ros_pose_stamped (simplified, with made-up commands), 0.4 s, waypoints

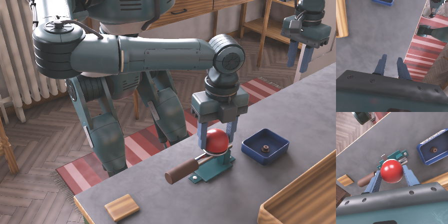R 484 -81 91, 0 0 -100, 31 95 0, 57. L 443 261 154, 0 0 -100, -100 0 0, 30. Base. Camera 896 -541 586, -65 51 -57, 62 79 0
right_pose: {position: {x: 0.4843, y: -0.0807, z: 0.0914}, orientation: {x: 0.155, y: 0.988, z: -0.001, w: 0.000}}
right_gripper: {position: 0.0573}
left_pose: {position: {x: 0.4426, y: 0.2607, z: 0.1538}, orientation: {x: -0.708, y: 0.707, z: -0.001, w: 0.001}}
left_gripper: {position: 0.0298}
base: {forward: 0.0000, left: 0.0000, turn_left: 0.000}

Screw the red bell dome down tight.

right_pose: {position: {x: 0.4840, y: -0.0796, z: 0.0913}, orientation: {x: 0.574, y: 0.819, z: -0.001, w: 0.000}}
right_gripper: {position: 0.0479}
left_pose: {position: {x: 0.4427, y: 0.2610, z: 0.1536}, orientation: {x: -0.707, y: 0.707, z: 0.000, w: 0.001}}
base: {forward: 0.0000, left: -0.0001, turn_left: 0.000}
